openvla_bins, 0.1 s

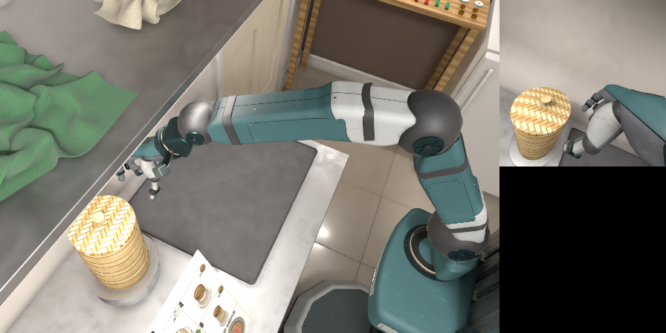R -236 38 802, -23 76 60, -85 -46 27, 44, tips 16 6 124, 16 87 125, 7 43 74. Base. Camera 1016, 7 -58 -81

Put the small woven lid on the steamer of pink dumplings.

134 124 132 129 129 130 117 128 128 128 128 128 128 128 128 128 128 128 128
